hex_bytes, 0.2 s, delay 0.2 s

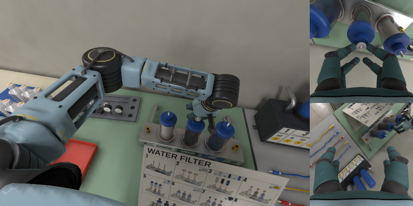R 529 253 31, -37 88 30, -59 -48 65, 112, tips 19 -66 131, 19 66 131, -19 66 131, -19 -66 131. L 166 458 332, -2 93 37, -100 0 -4, 20, tips 18 18 131, 19 -18 131, -19 -11 129, -19 11 129. Base. Head 25 50. Camera 1507, 0 76 64, 100 0 0

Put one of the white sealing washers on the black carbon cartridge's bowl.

800800800800800800000800800800800800800800800800800800800800800800800800800BA08008008008008008008007D2808800835808800800800800800
